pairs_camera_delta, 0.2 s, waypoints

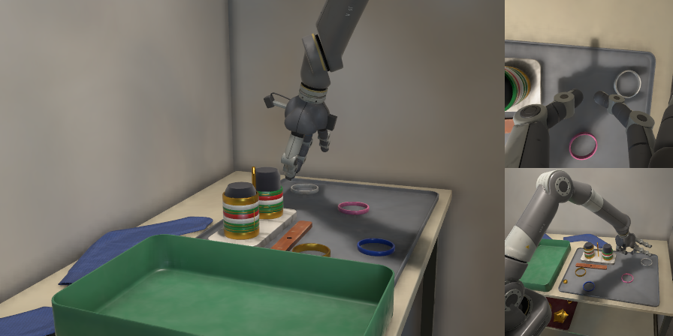R 97 -2 1363, -17 85 50, 42 -39 82, 16, tips 0 -21 176, 30 123 158, 0 18 178, -30 125 157. Camera 433, -2 -97 -25

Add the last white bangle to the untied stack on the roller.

position x=+6 y=+1 z=+13 rotation rx=+0.8 ry=+7.6 rz=+4.2 thumb thumb_x=+0 thumb_y=+0 thumb_z=+0 index index_x=+0 index_y=+2 index_z=-2 middle middle_x=+0 middle_y=+0 middle_z=+0 ring ring_x=+0 ring_y=+1 ring_z=-1
